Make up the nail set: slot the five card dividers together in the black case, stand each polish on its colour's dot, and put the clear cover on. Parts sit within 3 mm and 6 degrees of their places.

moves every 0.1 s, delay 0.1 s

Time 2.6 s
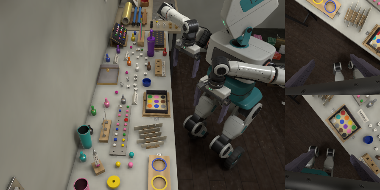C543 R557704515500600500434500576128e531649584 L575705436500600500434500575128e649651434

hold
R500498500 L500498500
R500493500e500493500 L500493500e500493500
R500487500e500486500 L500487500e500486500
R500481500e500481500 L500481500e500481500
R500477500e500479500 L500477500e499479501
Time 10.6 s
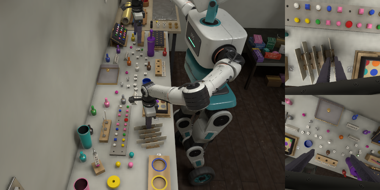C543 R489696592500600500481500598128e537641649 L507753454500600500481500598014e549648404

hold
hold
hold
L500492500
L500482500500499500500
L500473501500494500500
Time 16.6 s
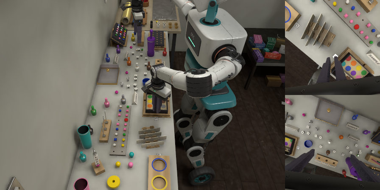C543 R489696592500600500481500598128e537641649 L518735464500600501427500568014e551636405

L489502449499525500500
L489505451499525501500
L491512460499523501500e519515488
L493519470499519500500e511517492
L496520482499514500500
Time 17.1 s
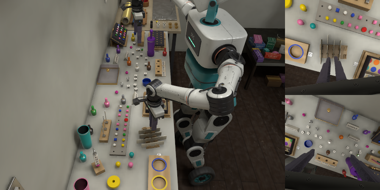C543 R489696592500600500481500598128e537641649 L513738438500600500465500594014e568645393

L498517493500510500500
L499510498500506500500
hold
hold
L500500501
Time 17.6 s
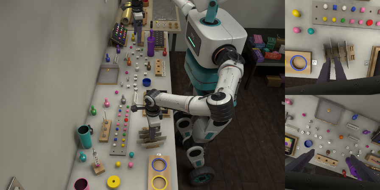C543 R489696592500600500481500598128e537641649 L512745433501600500481500598014e568649392

hold
hold
L500509500
L500517501
L500519501
L500515500
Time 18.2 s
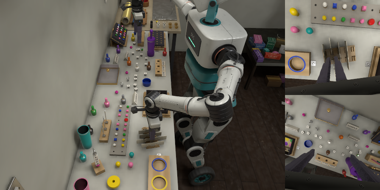C543 R489696592500600500481500598128e537641649 L512749433501600500481500598014e567650393

L501508500
hold
hold
L500500500500500500486
hold
hold
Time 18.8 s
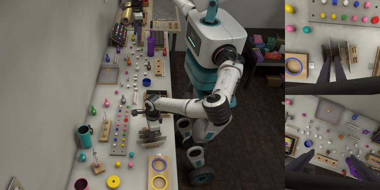C543 R489696592500600500481500598128e537641649 L512753433500600500481500598014e566651393

hold
hold
hold
hold
hold
L500492500
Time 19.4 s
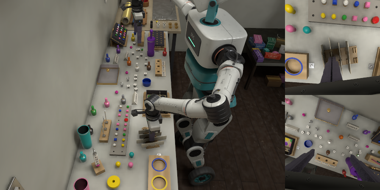C543 R489696592500600500481500598128e537641649 L512753433500600500481500598001e566651393

L500483500500499500500
L500473501500495500500
L500466505500490500500e507486498
L501464518500483500500e498483503
L502467532500477500500
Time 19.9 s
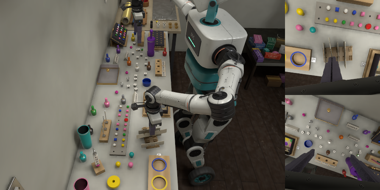C543 R489696591500600500481500598128e537641649 L512740435500600500470500595001e568648392

L503477543500475500500
L503488549500475499500
L503495552500474499500
L504499554500474500500e463491528
L504500554501474500500e464491532
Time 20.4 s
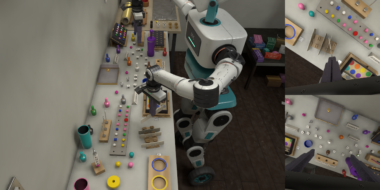C543 R489696591500600500481500598128e537641649 L513731463500600499426501567001e551640404

L504500553501474500500
L503500552501474500500
L503501552501474500500
L503503548501476500500
L503506542501479501500
